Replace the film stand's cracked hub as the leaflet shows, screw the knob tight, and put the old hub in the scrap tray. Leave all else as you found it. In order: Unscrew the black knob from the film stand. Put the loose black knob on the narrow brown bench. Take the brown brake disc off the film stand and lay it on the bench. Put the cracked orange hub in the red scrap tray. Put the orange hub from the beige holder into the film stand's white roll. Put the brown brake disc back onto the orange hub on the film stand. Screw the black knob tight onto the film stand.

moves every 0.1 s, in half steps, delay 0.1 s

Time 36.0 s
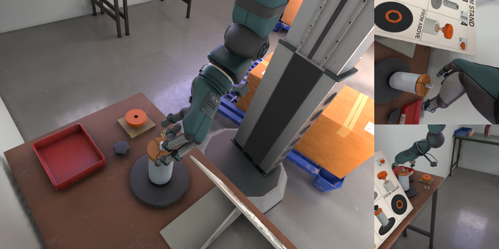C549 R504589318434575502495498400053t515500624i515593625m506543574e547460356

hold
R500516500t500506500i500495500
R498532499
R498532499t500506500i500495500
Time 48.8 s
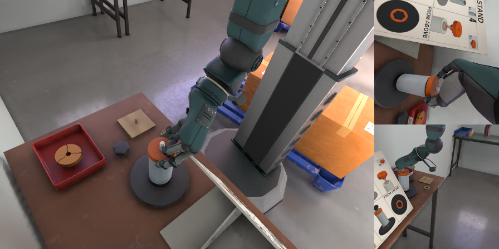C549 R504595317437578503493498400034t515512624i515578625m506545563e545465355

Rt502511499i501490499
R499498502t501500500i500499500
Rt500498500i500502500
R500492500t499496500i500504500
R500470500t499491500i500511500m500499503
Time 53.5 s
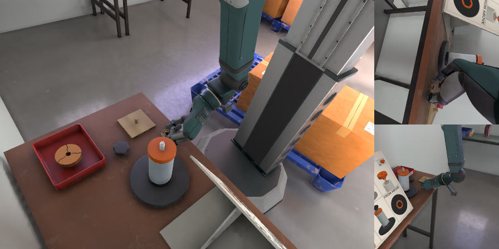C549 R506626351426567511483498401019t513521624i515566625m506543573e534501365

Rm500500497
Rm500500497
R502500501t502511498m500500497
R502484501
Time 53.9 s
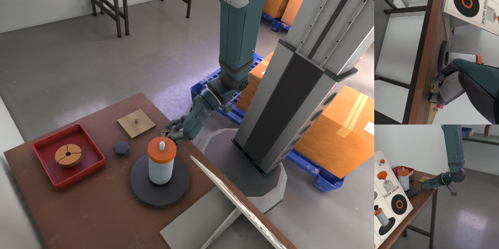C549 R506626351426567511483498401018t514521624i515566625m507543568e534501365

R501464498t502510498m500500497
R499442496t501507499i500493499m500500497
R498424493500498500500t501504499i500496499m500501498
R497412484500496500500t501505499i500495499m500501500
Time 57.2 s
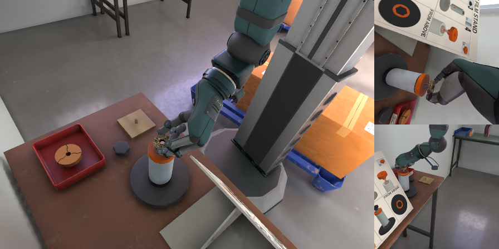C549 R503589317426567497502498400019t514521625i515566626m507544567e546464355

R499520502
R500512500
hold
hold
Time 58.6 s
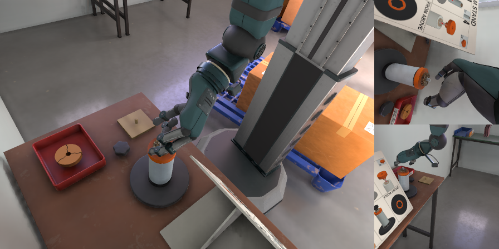C549 R497586321427569502495498400038t514510625i515583626m507543572e542461359

R427540547499522491500
R437556544499520491500
R450572536498516493500
R462582525498512493500
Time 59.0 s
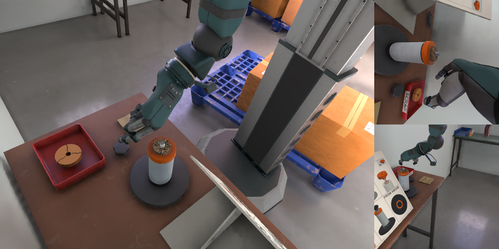C549 R482596331433573512480498402038t515510625i515583626m507543574e534471365

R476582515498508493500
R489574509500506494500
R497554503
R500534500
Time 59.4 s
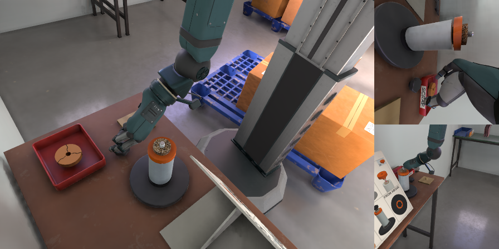C549 R478613335438576516474499403038t515510625i515583626m507543574e532486366

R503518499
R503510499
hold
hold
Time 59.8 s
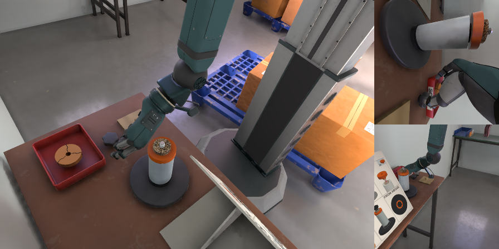C549 R478617334438576516474499403038t515510625i515583626m507543574e532489366

hold
R492494506498502499500
R480490514498506499500
R466490526500508500500
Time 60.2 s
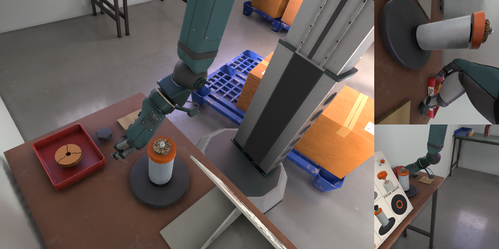C549 R477616335438577516473498404038t515510625i515583626m507543574e531488367

R457494534500510500500
R459500533500508500500
R468506525500506500500
R482508515500504500500
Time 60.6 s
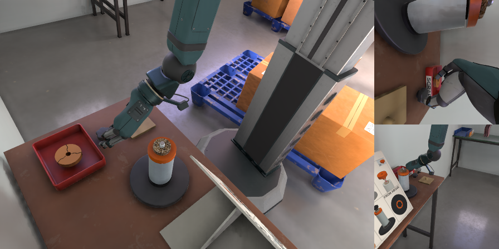C549 R469616341439577520467498406038t515510625i515583626m507543574e528489371

R494508506
hold
hold
R500500500
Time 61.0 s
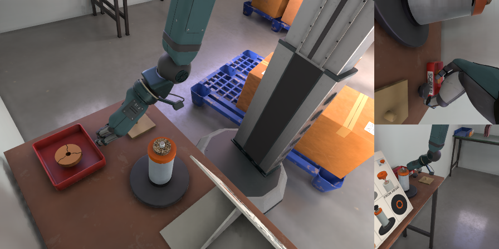C549 R468617343439577521465498406038t515510625i515583626m507543574e528490372

hold
R497500501
R488496511500502500500
R481494519500504500500
R485498514500504500500
R494504506
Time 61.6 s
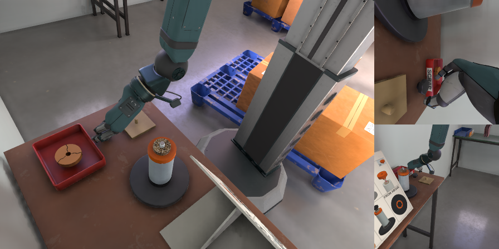C549 R465616345440577522463498407038t515510625i515583626m507543574e527490374

hold
hold
hold
R499516502t500504500i500495500
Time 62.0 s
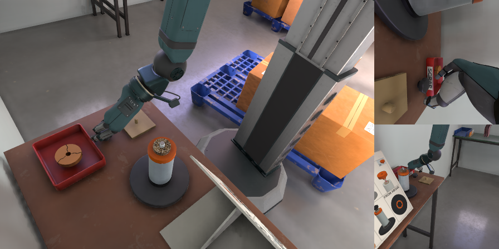C549 R465617346440577522463498407038t515510625i515583626m507543574e527490374

R499532502
R500532500t500504500
R500522500t500504500i500495500
R500512500i500495500
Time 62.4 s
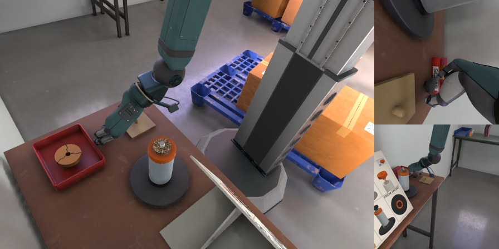C549 R464623346440576523463498407030t515515625i515578626m507543574e527496374

Rt500504500i500494500
R501502498t500504500i500494500
Rt500505500i500494500
Rt500505500i500494500
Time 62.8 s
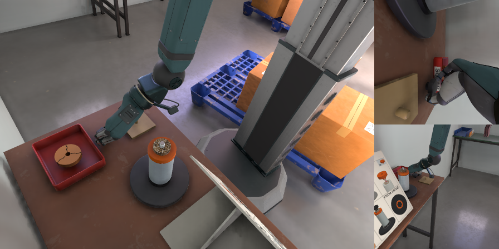C549 R465624346440576523463498407023t515519625i515571626m507543574e527497374

Rt500502499i500497499
Rt501507499i501492498m500500499
Rt501513497i502487496m500500497
Rt501515497i502486496
Rt502516497i502486497m500500497
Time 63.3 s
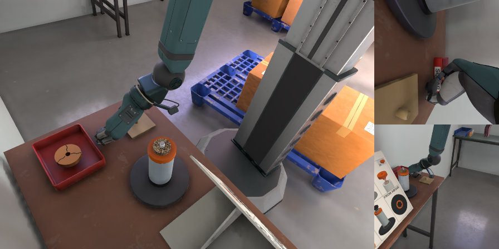C549 R465624346440576523463498407021t515520624i515569625m507543572e527497374

R500496500t501515497m500500497
R500482500m500500497
R501464498m500500497
R510442491500498500500
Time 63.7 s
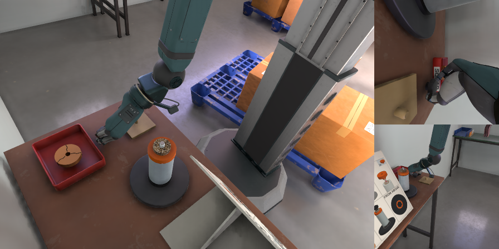C549 R465621345440576522463498407021t515520624i516569625m507543569e527493374

R520426479500494500500m500500497
R533418465500492500500
R545418454500488500500m500500497
R555422449500486500500
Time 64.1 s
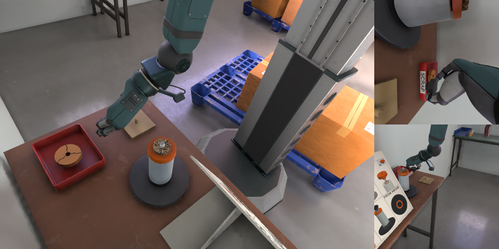C549 R470605340438576519468498405021t515520624i516569625m507543565e530476370

R562428449500484500500
R568432449500484500500m500501499
R572436448501484498500
R579442448501482498500
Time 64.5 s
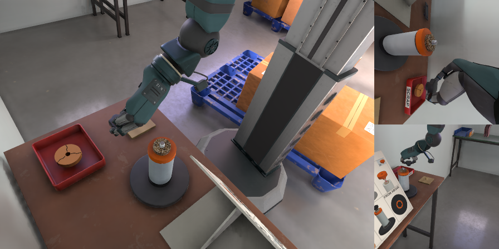C549 R483590329436576512479498402021t515520624i516569625m507544563e539461364

R582448452500482500500
R580464457500482500500
R572484463500484500500
R544502477
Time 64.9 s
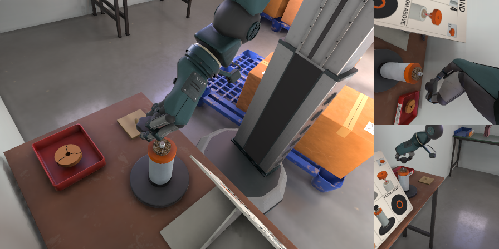C549 R500580319435576504492498400021t515520624i516569625m507544563e548452359

R516514491
R503516499
R500510500500500500500
hold
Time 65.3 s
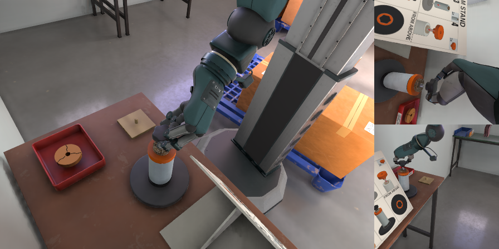C549 R504583317436576502494498400021t515520624i516569625m507544563e548454357

hold
hold
hold
R500504500
R500508500
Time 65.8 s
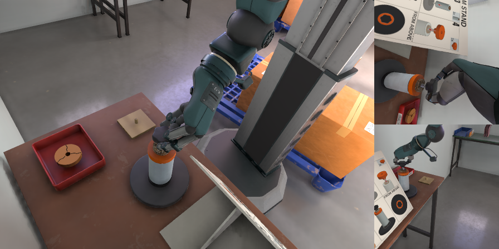C549 R504583317435576502494498400021t515520624i516569625m507544563e548455357

R499510502
R499508502
R500506500
R500506500t502515497m500501499
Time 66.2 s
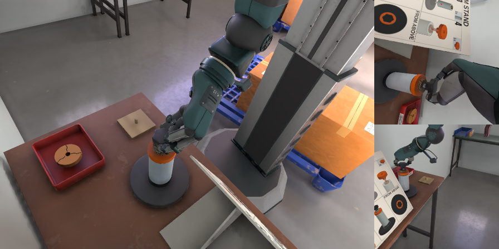C549 R504585317435576502494498400021t515520624i516569625m507544563e548456357

R500506500
R500504500
hold
hold
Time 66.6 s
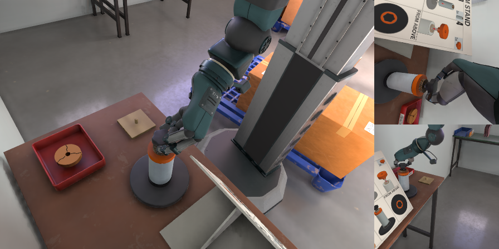C549 R504586317435576502494498400022t515520624i516569625m507545562e547457357

R498502499500504494500
R498500499500508487500
R496500499498514480500
R496500499498518476500
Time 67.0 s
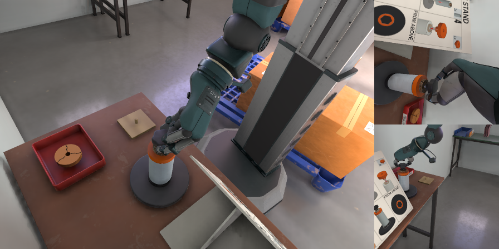C549 R503586317442581505489498401022t514520624i516569625m507545562e547455357

R496498499496522473500
R494500498494524473500
R496500499494524475500
R496500499493524477500t504515497
